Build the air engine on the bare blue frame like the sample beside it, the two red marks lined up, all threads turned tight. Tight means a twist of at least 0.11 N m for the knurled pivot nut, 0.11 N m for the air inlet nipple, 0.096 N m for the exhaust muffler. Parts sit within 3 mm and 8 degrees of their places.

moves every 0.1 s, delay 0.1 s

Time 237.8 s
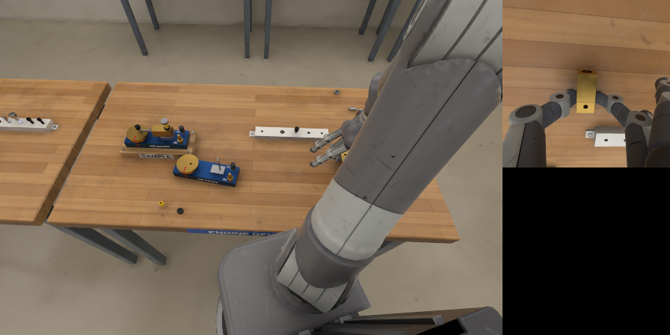C557 R579665369496600500400496507021t500476675i530607671m500520677r470600674e550526305

R459484511500519500500
R452482511500521500500
R446481510500523499500i500498501r500499500
R442481509499526499500
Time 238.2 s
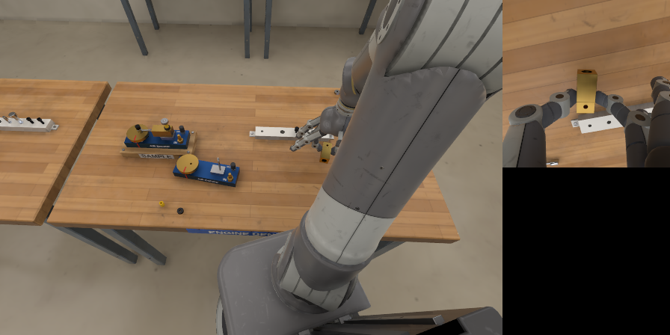C557 R556657374497600502409497541021t500476675i530603673m500520677r470595676e541523300

R441481506499527500500
R440482503500527501500
R440482498501527501500i500498501
R440482495500528500500
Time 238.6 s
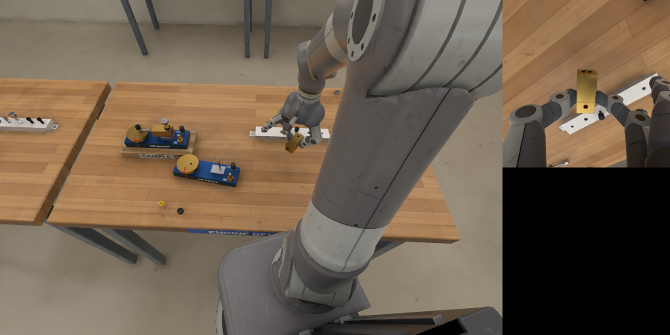C557 R532650376498600502429497571021t500476675i530602674m500520677r470595676e533522294

R441483492500528500500
R442484489501528501500
R444485485501528501500
R448486483500527501500
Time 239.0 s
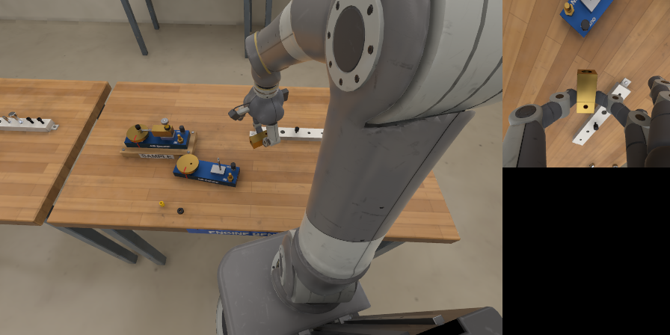C557 R506643372500600504466497594021t500476675i530600674m500520677r470595676e529521289

R453489483500525501500
R460491482501522501500
R467494482501519501500
R472497483500517501500
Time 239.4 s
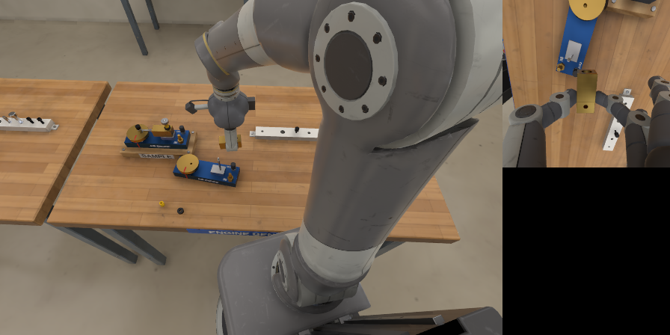C557 R486639364501600505502495600021t500476675i530600674m500520677r470595676e527520286

R478502487500514501500
R485506491500510501500
R493505494
R498501498
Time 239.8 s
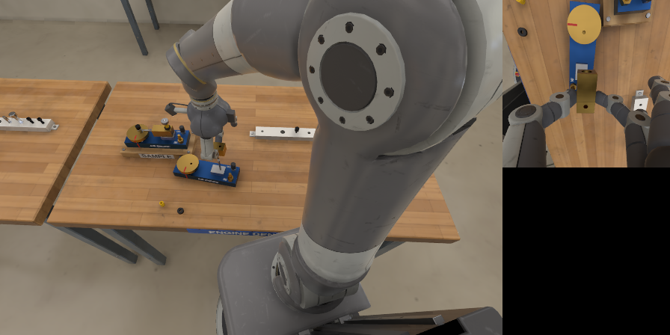C557 R478641359502600505520495598021t500476675i530600674m500520677r470595676e526521287

hold
hold
R498504500501500503500
R496509499502500506500
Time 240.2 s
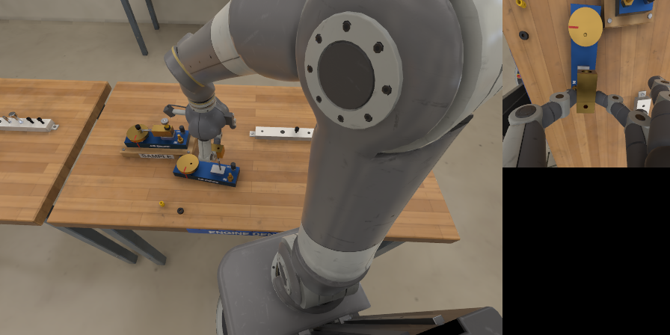C557 R477641358501600505520495598021t500476675i530600674m500520677r470595676e526521286

R497510499
R499508499
R499505500500500501500
R500504500
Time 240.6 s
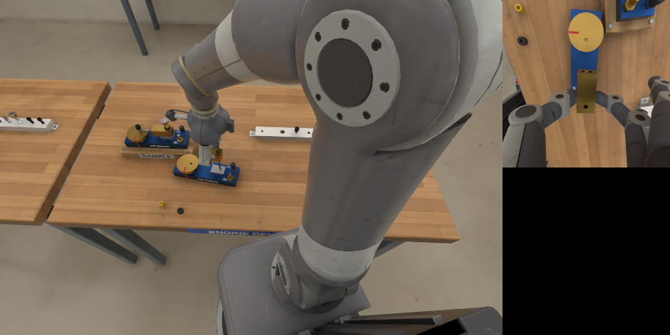C557 R476646358496600506521495598021t500476675i530600674m500520677r470595676e526521287

R501503500
R500503500
hold
hold
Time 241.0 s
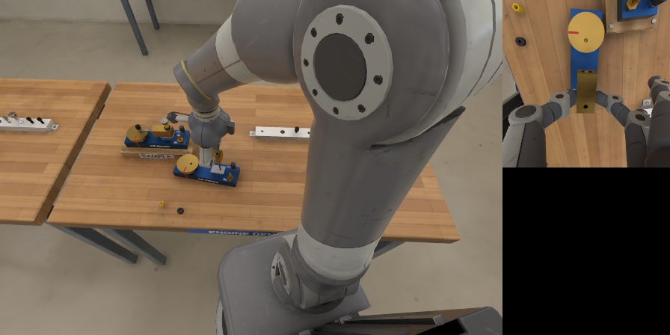C557 R476648358496600506521495598021t500476675i530600674m500520677r470595676e526521289

hold
R501501499
R501502499
R500502500
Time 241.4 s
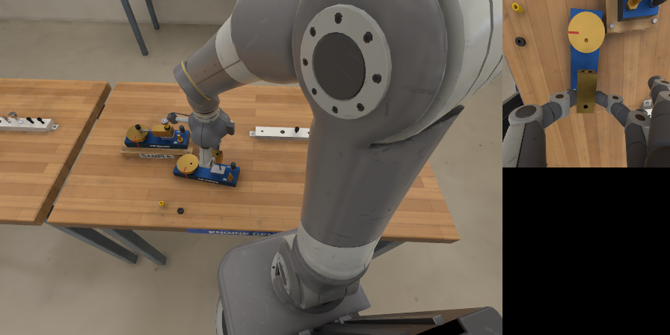C557 R476648358496600506521495598021t500476675i530600674m500520677r470595676e525521289

R500502500
R500502500
R500502500
R500501500
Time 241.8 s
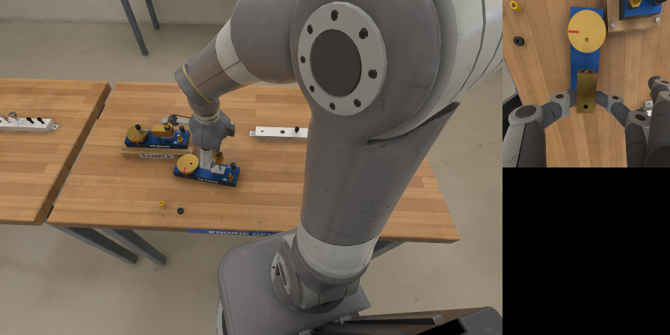C557 R476649358496600506521495598021t500476675i530600674m500520677r470595676e525521290

hold
hold
R500508500
R500516500
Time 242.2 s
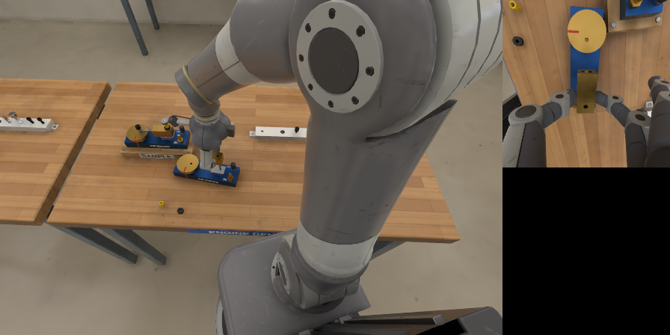C557 R476650358496600506521495598021t500476675i530600674m500520677r470595676e525521291

R500519500
R501517499
R501514499
R500511500
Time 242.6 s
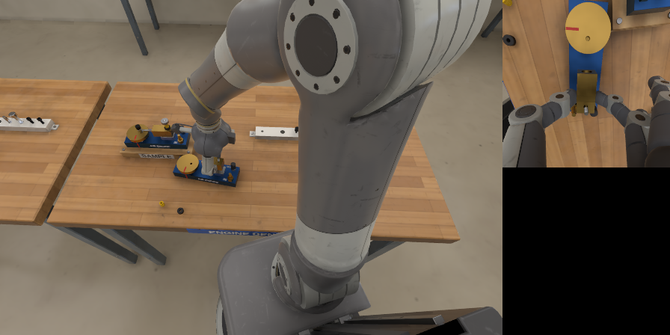C557 R476660358496600506521495598021t500476675i530600674m500521677r470595676e523523297

R500508500
R500505500
hold
hold
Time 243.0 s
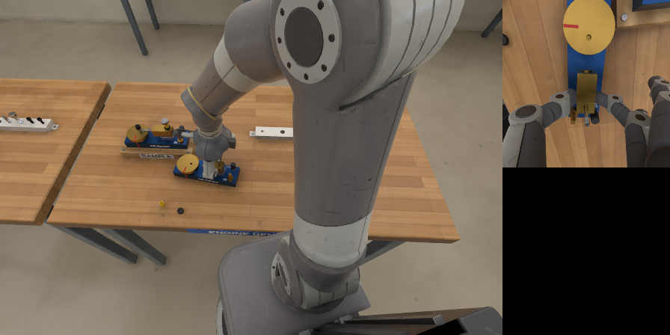C557 R476662358496600506521495598021t500476675i530600674m500520677r470595676e522523299

hold
R500501500t500514495m500479492r500502500
Rt500498504i500507496m500494500r500509496
Rt500465509i500514491m500530508r500517491
Rt500445505i500519487m500552506r500517490
Rt500441498i500518487m500557500r500516489
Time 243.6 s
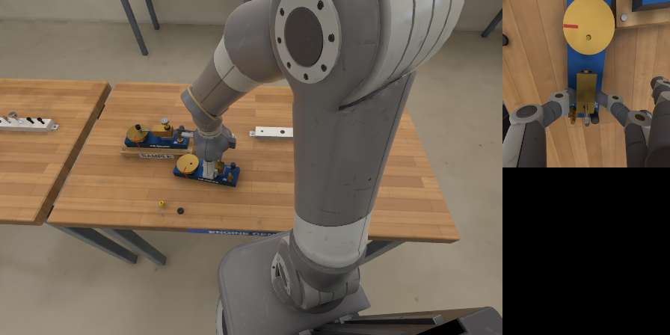C557 R476662358496600506521495598050t500461682i530609669m500534683r470607670e522523299

Rt500457492i500512490m500538495r500515489
Rt500477493m500525493r500511491
Rt500489496i500503497
Rt500496498i500503497
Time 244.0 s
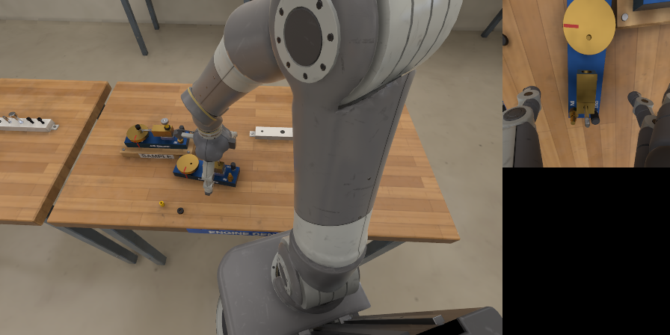C557 R476662358496600506521495598152t500410677i530620661m500587679r470624658e522523299

R501492500t500506499i500504496m500493499
R501478501500501500500t500510499m500489499
R503466504500504500500t500510499m500489499
R506460511499509500500t500510499m500489499
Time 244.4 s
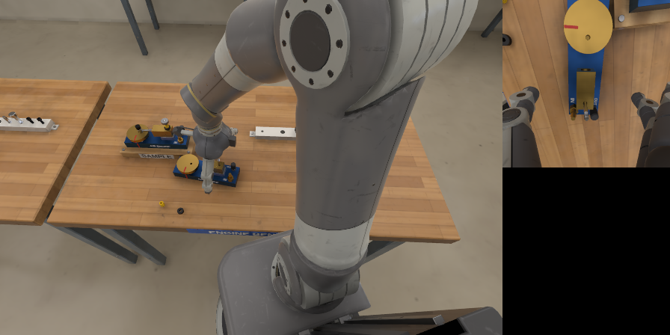C557 R476654359496600507523495597136t500418676i530620661m500578678r470624657e524522293

R509464517499513500500t500508500m500488500
R512472521499516500500t500507500m500487500
R514480522498518501500t500506500m500487501
R515485523498519501500t500507499m500487500
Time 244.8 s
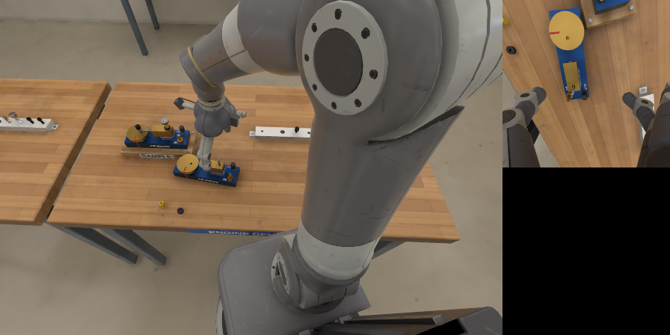C557 R481640367496600506546497589113t500427676i530619662m500563678r470625657e526521290

R516489523499518500500t500508499m500488500
R516492522499518500500t500508500m500488500
R517494521499518501500t500509500m500488495
R518496522500518501500t500510500m500488490
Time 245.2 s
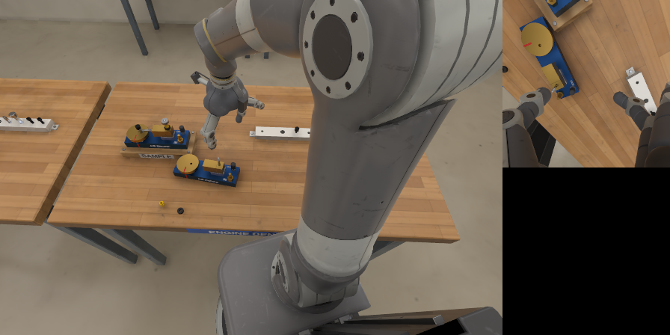C557 R488637376496600505567499575093t500434676i530619662m500550678r470625657e527522294

R518497522500518500500t500510500m500487484
R519498521499518500500t500510500m500488487
R520498521499518500500t500510500m500489492
R521499521499518501500t500511495m500490497
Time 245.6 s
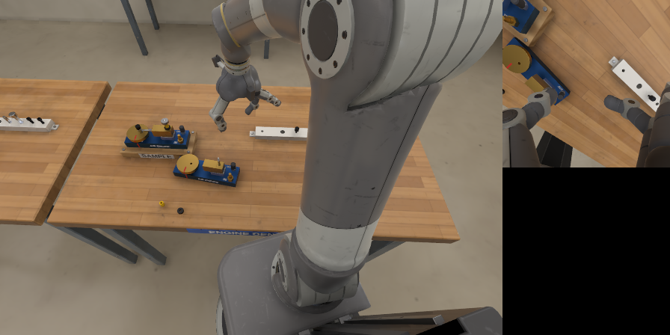C557 R497635387497600504587500550062t500446676i530619662m500532661r470625657e527523299

R521500520500518501500t500512490m500489499
R522502520500518500500t500512485m500494499e506504514
R523501520499518500500t500513486m500495500
R525502520499518500500t500510491
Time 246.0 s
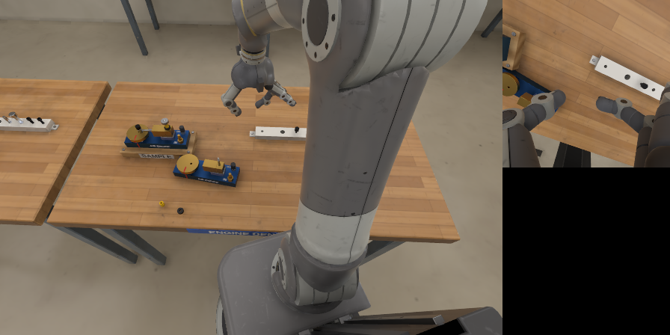C557 R507636396497600504597502523037t500463662i530619662m500523660r470625657e529525306

R524503519500518500500t500508496
R525503518500518500500t500506499
R526503519500518500500t500505500
R528505518499518500500t500507501
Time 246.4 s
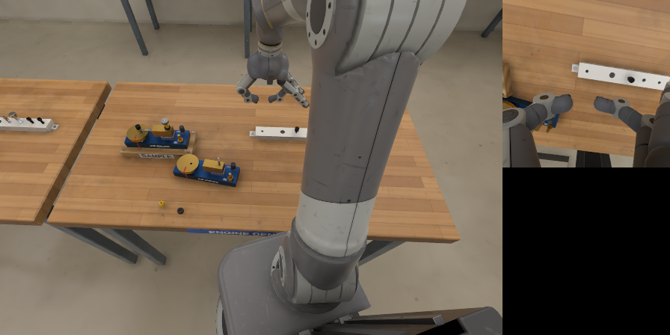C557 R517637403498600503600502499027t500470657i530619662m500521660r470625657e531527313

R528505517499518501500
R528505517500518500500t500501500
R530505517500518500500t500501499i500504496m500495498r500498501
R530505516500518500500t500502500i500505495m500499500r500501500
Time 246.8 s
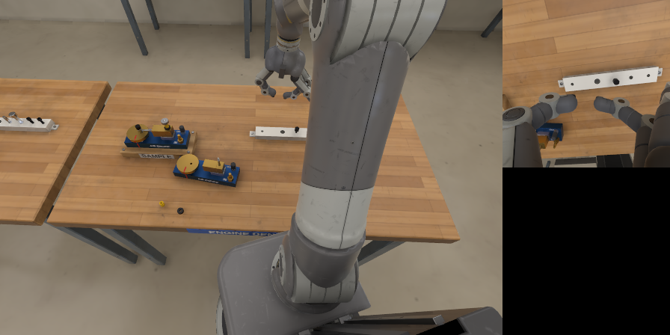C557 R532639412498600502594503467022t500475658i530619662m500520660r470624657e533531320

R531506516500518500500t500502499i500505496m500497499r500499501
R532507515500518500500t500502500i500506495m500502501r500501499
R533507515500518500500i500503497
R533507514500518500500i500504497
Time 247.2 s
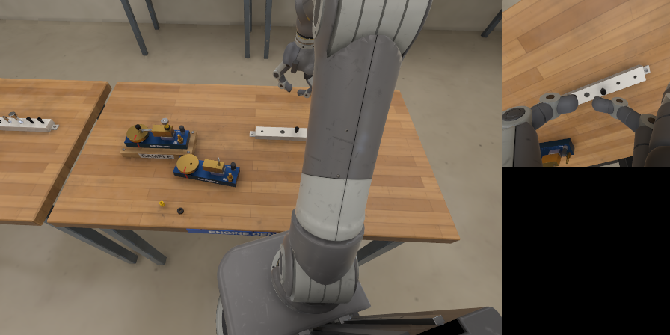C557 R544642418498600502583503445019t500477658i530622659m500519660r470624657e536535327

R534508513500518500500
R535508512499518500500r500501500
R536508512499518500500
R536509511500518499500
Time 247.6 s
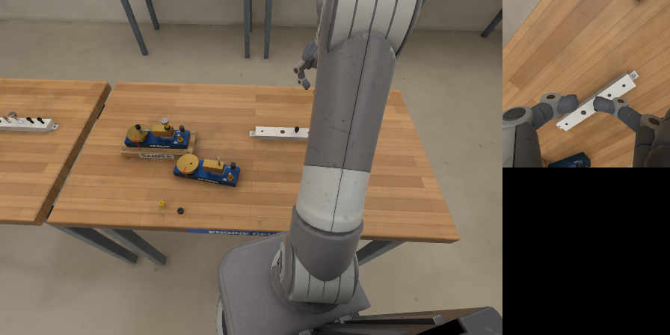C557 R561646424498600501562502421020t500477658i530625657m500520660r470626656e539541335

R537510510500518499500e514513514
R538510510500518500500e516515514
R540511509500518500500
R539512508500518500500
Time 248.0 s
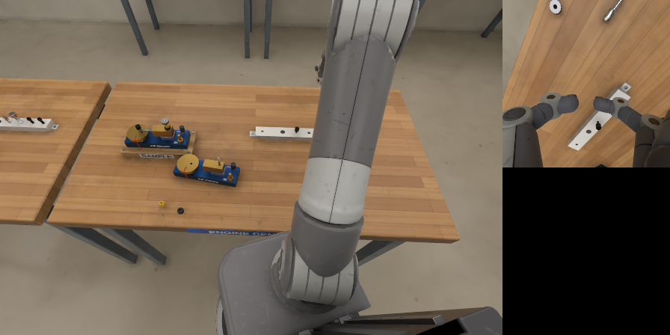C557 R578651429499600500537501407020t500477658i530625657m500520660r470625657e545548342

R539512507500518499500
R541513506500518499500
R541514505500518500500
R541515504500517500500
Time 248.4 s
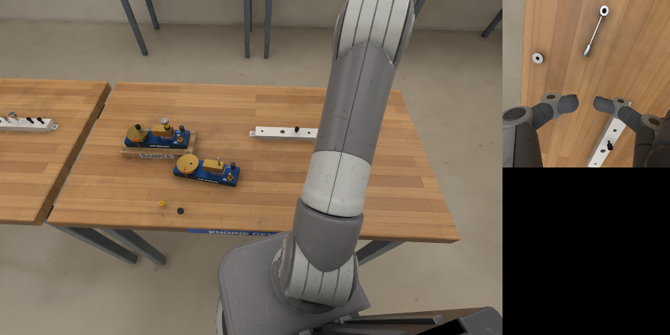C557 R597656432499600500509500400020t500477658i530625657m500520660r470625657e553557349

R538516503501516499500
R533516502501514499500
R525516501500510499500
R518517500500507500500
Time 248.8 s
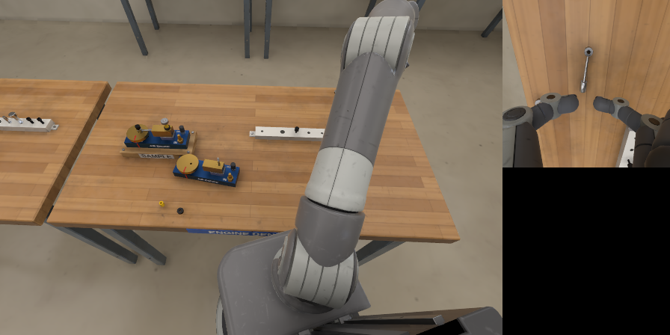C557 R611664433500600500488500401020t500477658i530625657m500520660r470625657e560567353

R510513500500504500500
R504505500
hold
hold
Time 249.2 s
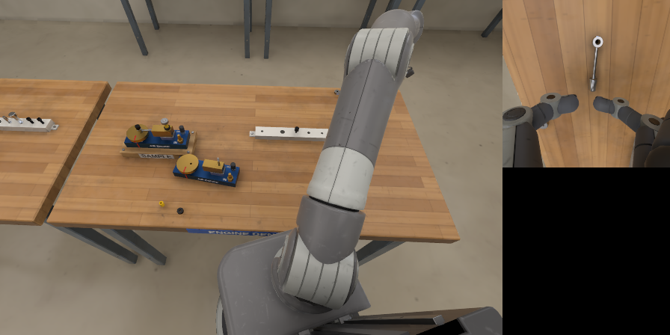C557 R614667433500600500485500401020t500477658i530625657m500520660r470625657e561569354

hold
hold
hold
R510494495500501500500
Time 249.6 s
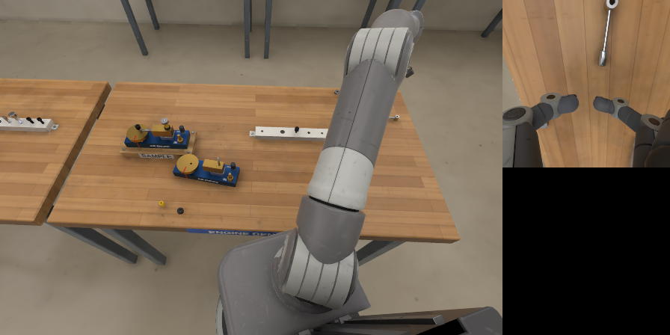C557 R614667433500600500485500401020t500477658i530625657m500520660r470625657e561569354

R521490490
R529493486501501500500
R532499485
R529503486500501500500
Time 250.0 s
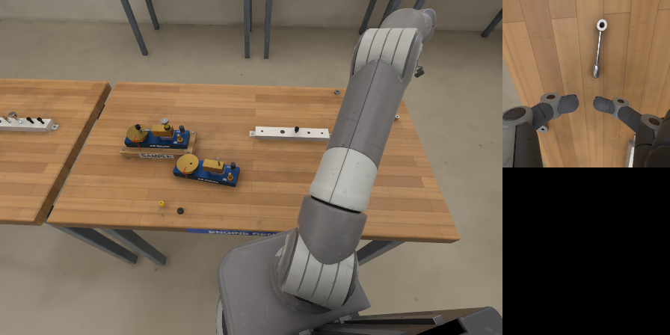C557 R624664428500600500483500401020t500477658i530625657m500520660r470625657e567569352

R525507487e516505495
R519510490500501500500
R513510493
R506506496
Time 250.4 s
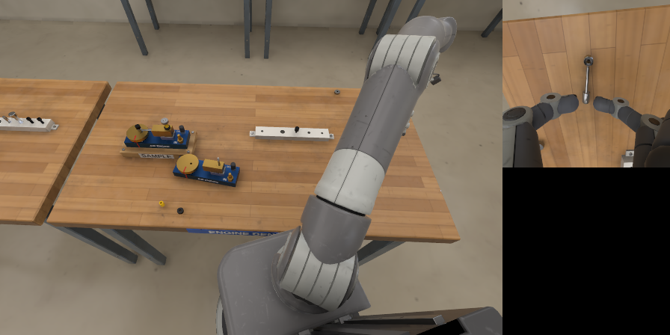C557 R634668423500600500482500402020t500477658i530625657m500520660r470625657e572571351

hold
hold
hold
R501509500
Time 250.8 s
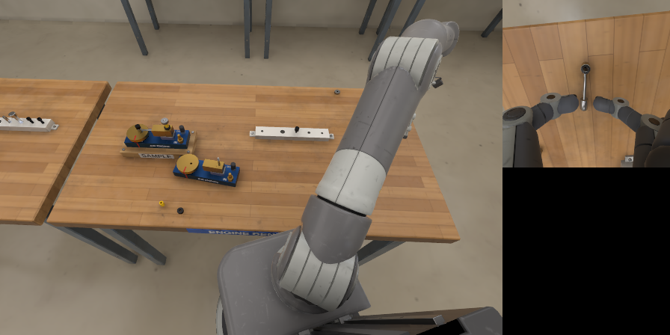C557 R635669422500600500482500402020t500477658i530625657m500520660r470625657e573571351

R502518500
R502520500
R501516500t500504500m500496500
R500512500t500505500m500495500
